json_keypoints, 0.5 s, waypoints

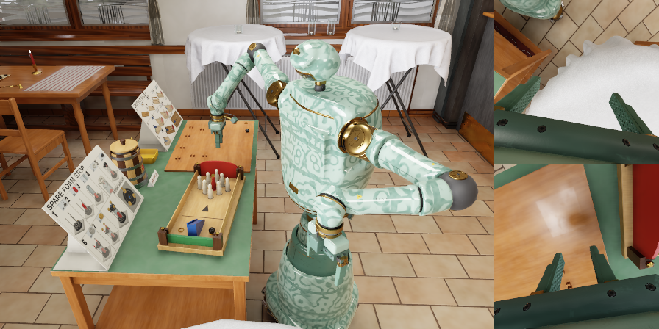R 241 -506 130, 1 0 -100, 60 80 1, 42. L 337 422 199, 0 0 -100, 0 100 0, 110. Base. Camera 843 975 942, -39 -77 -51, -89 46 -2
{"right": {"points": [239.5, -506.1, 250.1, 222.4, -530.4, 129.8, 259.4, -481.2, 130.4]}, "left": {"points": [336.6, 421.7, 318.9, 336.5, 486.7, 198.8, 336.5, 356.7, 198.9]}, "base": [0.0, 0.0, 0.000]}

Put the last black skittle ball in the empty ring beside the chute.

{"right": {"points": [104.7, -647.8, 229.0, 87.4, -673.8, 109.1, 123.9, -624.2, 108.9]}, "left": {"points": [336.6, 421.8, 318.7, 336.6, 486.8, 198.7, 336.6, 356.8, 198.7]}}
